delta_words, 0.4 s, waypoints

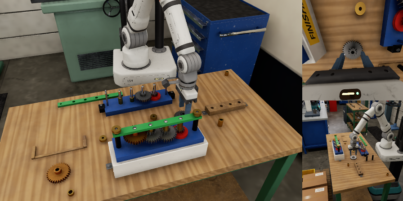R 134 671 770, 0 100 0, -28 0 96, 51. Base. Camera 724, -1 63 78, 100 1 0

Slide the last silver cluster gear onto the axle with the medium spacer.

R down 20 tipaway 0 B500500500
